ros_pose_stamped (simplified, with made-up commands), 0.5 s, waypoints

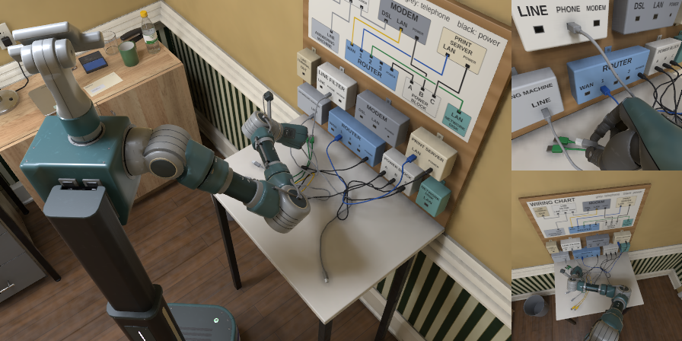R 479 -451 118, 57 -8 -82, -14 -99 0, 0, tips 15 37 124, 16 58 125, 7 45 63, -10 43 57, -22 42 51. Base. Camera -626 -485 1248, 64 11 -76, 8 -99 -8
pose: {position: {x: 0.4789, y: -0.4506, z: 0.1184}, orientation: {x: 0.951, y: -0.065, z: 0.302, w: 0.022}}
gripper: {position: 0.0000}
thumb: {thumb_x: 0.0147, thumb_y: 0.0371, thumb_z: 0.1244}
index: {index_x: 0.0158, index_y: 0.0576, index_z: 0.1253}
middle: {middle_x: 0.0069, middle_y: 0.0450, middle_z: 0.0634}
ring: {ring_x: -0.0099, ring_y: 0.0430, ring_z: 0.0567}
little: {little_x: -0.0221, little_y: 0.0419, little_z: 0.0514}
base: {forward: 0.0000, left: 0.0000, turn_left: 0.000}

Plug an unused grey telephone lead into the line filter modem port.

pose: {position: {x: 0.4598, y: -0.4382, z: 0.1850}, orientation: {x: 0.930, y: -0.126, z: 0.344, w: -0.013}}
thumb: {thumb_x: 0.0177, thumb_y: 0.0482, thumb_z: 0.1204}
index: {index_x: 0.0178, index_y: 0.0456, index_z: 0.1213}
middle: {middle_x: 0.0068, middle_y: 0.0449, middle_z: 0.0635}
ring: {ring_x: -0.0100, ring_y: 0.0435, ring_z: 0.0561}
little: {little_x: -0.0216, little_y: 0.0419, little_z: 0.0520}
base: {forward: 0.0001, left: -0.0001, turn_left: 0.001}
